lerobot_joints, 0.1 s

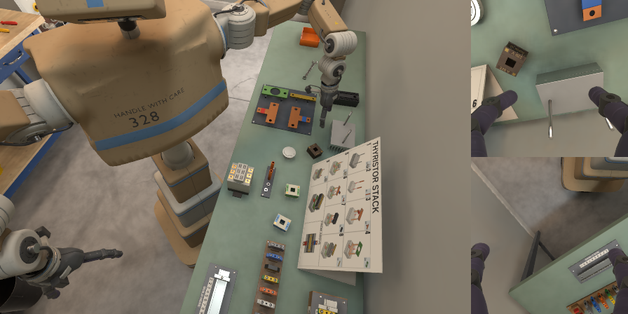R joints -31 140 24 126 -50 22 69, 314 -352 290, 0 0 -100, 0 100 0, 126, tips 0 -74 146, 0 74 147. L joints 88 100 -106 115 -63 -16 40, 241 562 148, 19 11 -98, -47 88 1, 78, tips 0 51 146, 0 -43 146. Torso joints 667. Base. Camera 567 -106 918, -43 29 -86, 57 82 -1
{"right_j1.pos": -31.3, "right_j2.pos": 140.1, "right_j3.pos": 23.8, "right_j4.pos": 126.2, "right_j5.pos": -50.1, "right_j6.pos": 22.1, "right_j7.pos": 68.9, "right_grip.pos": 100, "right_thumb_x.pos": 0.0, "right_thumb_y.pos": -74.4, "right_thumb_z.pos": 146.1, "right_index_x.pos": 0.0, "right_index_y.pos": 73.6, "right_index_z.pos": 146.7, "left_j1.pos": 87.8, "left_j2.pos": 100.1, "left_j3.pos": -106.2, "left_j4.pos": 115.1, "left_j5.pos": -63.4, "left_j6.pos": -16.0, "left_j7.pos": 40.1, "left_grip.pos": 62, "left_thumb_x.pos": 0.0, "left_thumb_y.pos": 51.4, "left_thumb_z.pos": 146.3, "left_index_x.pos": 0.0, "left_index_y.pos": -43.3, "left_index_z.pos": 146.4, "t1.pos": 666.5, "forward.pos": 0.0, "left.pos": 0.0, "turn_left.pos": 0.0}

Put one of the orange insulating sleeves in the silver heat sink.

{"right_j1.pos": -31.3, "right_j2.pos": 140.1, "right_j3.pos": 23.8, "right_j4.pos": 126.3, "right_j5.pos": -50.1, "right_j6.pos": 22.1, "right_j7.pos": 68.9, "right_grip.pos": 100, "right_thumb_x.pos": 0.0, "right_thumb_y.pos": -74.4, "right_thumb_z.pos": 146.1, "right_index_x.pos": 0.0, "right_index_y.pos": 73.6, "right_index_z.pos": 146.8, "left_j1.pos": 86.5, "left_j2.pos": 97.7, "left_j3.pos": -105.6, "left_j4.pos": 119.7, "left_j5.pos": -64.3, "left_j6.pos": -15.3, "left_j7.pos": 36.1, "left_grip.pos": 48, "left_thumb_x.pos": 0.0, "left_thumb_y.pos": 43.3, "left_thumb_z.pos": 146.2, "left_index_x.pos": 0.0, "left_index_y.pos": -31.3, "left_index_z.pos": 146.3, "t1.pos": 666.5, "forward.pos": 0.1, "left.pos": -0.2, "turn_left.pos": 0.0}
